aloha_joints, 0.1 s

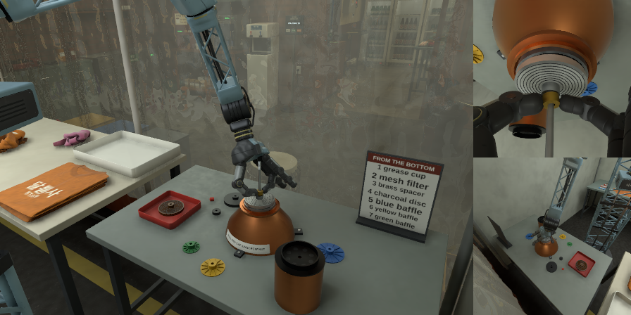R joints 43 69 3 90 -57 39 56, 485 -542 152, -35 -34 -88, 69 -72 0, 17, tips 0 -22 156, 30 108 170, 0 18 160, -30 107 171. Torso joints 788. Camera -402 -689 693, 88 22 -42, 22 -97 -3
[0.753, 1.202, 0.058, 1.570, -1.002, 0.679, 0.971, 0.11, 0.000, -0.022, 0.156, 0.030, 0.108, 0.170, 0.000, 0.018, 0.160, -0.030, 0.107, 0.171, 0.788]

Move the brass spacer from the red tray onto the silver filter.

[0.753, 1.203, 0.058, 1.572, -1.003, 0.675, 0.973, 0.13, 0.000, -0.025, 0.158, 0.030, 0.108, 0.170, 0.000, 0.019, 0.159, -0.030, 0.108, 0.170, 0.788]
